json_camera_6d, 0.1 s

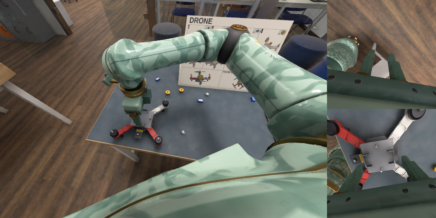R -83 11 416, 1 55 84, 9 -83 54, 88. L -606 106 309, 0 54 84, -37 -78 50, 31. Base. Head -20 57. Camera 439, 0 -54 -84
{"right": {"position": [-0.083, 0.011, 0.416], "rotation": [-0.996, -0.075, 0.057, 0.094, -0.835, 0.542], "gripper": 0.088}, "left": {"position": [-0.606, 0.106, 0.309], "rotation": [-0.928, 0.312, -0.202, -0.372, -0.783, 0.499], "gripper": 0.031}, "base": [0.000, 0.000, 0.000], "head": [-0.350, 0.999]}

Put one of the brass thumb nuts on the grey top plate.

{"right": {"position": [-0.058, -0.036, 0.409], "rotation": [-0.972, 0.202, -0.121, -0.236, -0.815, 0.530], "gripper": 0.048}, "left": {"position": [-0.606, 0.106, 0.309], "rotation": [-0.928, 0.312, -0.202, -0.372, -0.783, 0.499], "gripper": 0.031}, "base": [0.000, 0.000, 0.000], "head": [-0.349, 0.999]}
